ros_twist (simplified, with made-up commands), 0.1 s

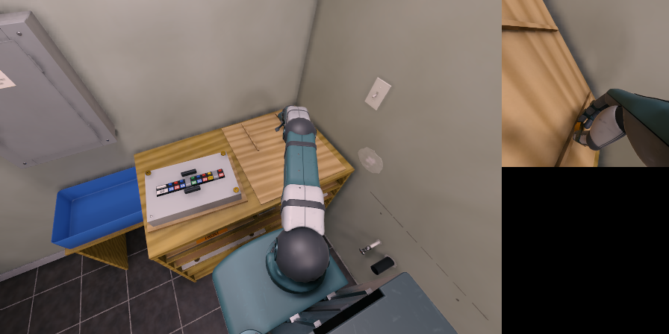R 727 -411 62, -3 -39 -92, 100 -7 0, 15, tips 15 33 124, 21 64 125, 4 63 125. Base. Head -24 54. Camera 7 142 870, 54 -24 -81, -41 -91 0

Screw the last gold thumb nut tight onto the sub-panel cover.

twist: {linear: {x: -0.047, y: 0.145, z: 0.160}, angular: {x: 0.00, y: -0.01, z: 0.13}}
gripper: {position: 0.000}
thumb: {thumb_x: 0.000, thumb_y: 0.000, thumb_z: 0.000}
index: {index_x: 0.000, index_y: 0.000, index_z: 0.000}
middle: {middle_x: 0.000, middle_y: 0.000, middle_z: 0.000}
cmd_vel: {linear: {x: 0.000, y: 0.000}, angular: {z: 0.00}}
head: {pan: 0.00, tilt: 0.00}
